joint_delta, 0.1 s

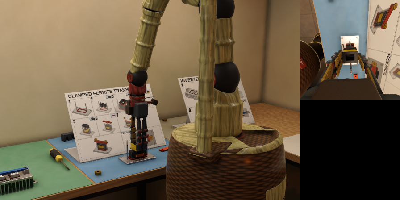R joints 6 6 45 111 0 18 -77, 428 -42 873, 1 0 -100, 94 -34 1, 51. Torso joints 266. Base. Camera -587 1155 1420, 60 -76 -23, -78 -62 0

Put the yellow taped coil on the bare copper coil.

R499503501497499499499495
